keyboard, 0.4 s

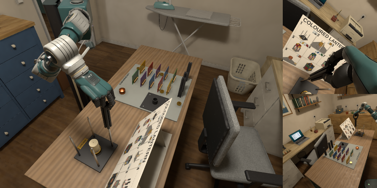R -125 446 402, 1 100 0, 90 -1 -43, 16, tips 16 31 124, 23 62 125, 7 62 125, -10 35 64, -21 39 54. Base. Camera 769, 1 70 71, 100 -2 0

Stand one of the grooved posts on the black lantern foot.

> a1 f9 q1 x15
